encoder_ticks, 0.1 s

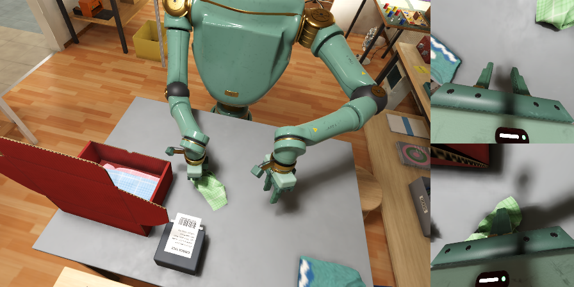R joints 43 -5 -30 73 62 -133 155, 518 -53 14, 1 0 -100, -97 -26 -1, 0. L joints 84 38 -86 91 97 -95 19, 570 208 120, 21 2 -98, -87 -45 -20, 39. Torso joints 307. Base. Camera 943 78 784, -61 -10 -79, -23 97 6
2541,1987,1702,2873,2754,539,3816,0,3007,2484,1073,3081,3149,966,2268,39,307,0,0,2048

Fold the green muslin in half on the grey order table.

2479,1987,1709,2958,2767,470,3865,0,3008,2483,1073,3079,3149,965,2268,39,307,0,0,2048
